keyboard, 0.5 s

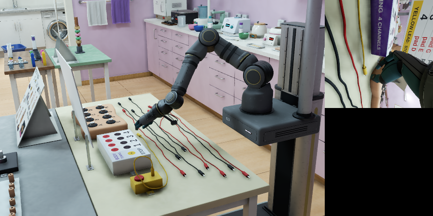R -124 649 1548, -37 71 60, -85 0 -53, 11, tips 13 23 104, 13 56 105, 5 36 62. Base. Camera 1456, -1 34 94, 100 4 0

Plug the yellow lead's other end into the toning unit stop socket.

> a5 f35 w5 i5 e2 j3 x1
